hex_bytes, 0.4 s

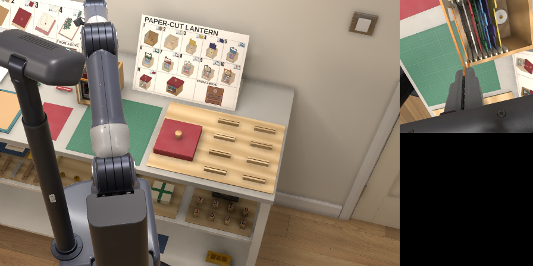R -282 1345 1493, 0 100 -2, 26 2 97, 1. Base. Camera 1583, 4 75 66, 100 -5 0

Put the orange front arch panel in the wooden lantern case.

8017FAAA5800800800FF5800800800
